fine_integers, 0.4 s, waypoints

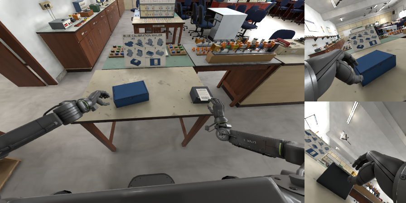R 513 -400 84, 91 -3 -42, 42 -2 91, 28, tips 12 19 105, 18 59 105, 3 60 105, -10 60 102, -24 62 92. L 513 214 166, 36 -43 -83, -93 -12 -34, 30, tips 13 -18 104, 18 -60 105, 3 -61 105, -11 -60 102, -23 -63 92. Base. Head -4 50. Camera 129 -6 592, 64 -4 -77, -7 -100 0
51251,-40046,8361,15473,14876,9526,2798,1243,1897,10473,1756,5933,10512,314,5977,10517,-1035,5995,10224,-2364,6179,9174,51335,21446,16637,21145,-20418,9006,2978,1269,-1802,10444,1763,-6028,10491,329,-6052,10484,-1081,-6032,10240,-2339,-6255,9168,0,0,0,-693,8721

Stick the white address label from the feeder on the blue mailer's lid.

55229,-40181,7612,15477,14876,9521,1181,1250,2855,10472,1755,5222,10512,315,5087,10518,-1033,5108,10223,-2354,5296,9174,51351,21432,16633,21139,-20401,9000,3006,1283,-1782,10456,1760,-6031,10489,332,-6056,10481,-1086,-6046,10244,-2333,-6271,9168,-1,4,-1,-694,8719
